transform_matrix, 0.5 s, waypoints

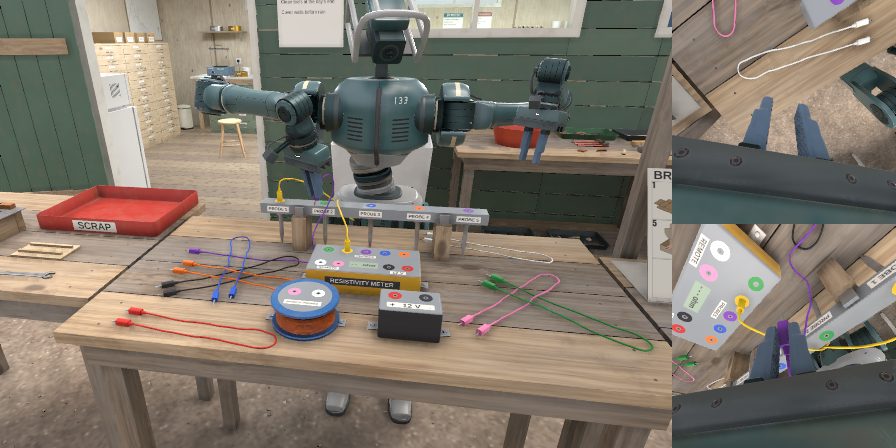R 406 -129 203, -23 15 -96, -57 -82 1, 12. L 220 397 258, 12 -12 -99, -71 -71 0, 26. Base. Camera 1358 61 539, -91 -13 -40, -15 99 0
right matrix: 0.787 -0.572 -0.234 0.406 -0.552 -0.820 0.150 -0.129 -0.277 0.011 -0.961 0.203; gripper: 0.012
left matrix: 0.698 -0.706 0.120 0.220 -0.695 -0.709 -0.122 0.397 0.171 0.002 -0.985 0.258; gripper: 0.026
base: 0.000 0.000 0.000

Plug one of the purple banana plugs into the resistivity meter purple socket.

right matrix: 0.779 -0.277 -0.562 0.433 -0.224 -0.961 0.162 -0.015 -0.585 0.000 -0.811 0.160; gripper: 0.000
left matrix: 0.698 -0.706 0.119 0.220 -0.695 -0.709 -0.123 0.397 0.171 0.003 -0.985 0.257
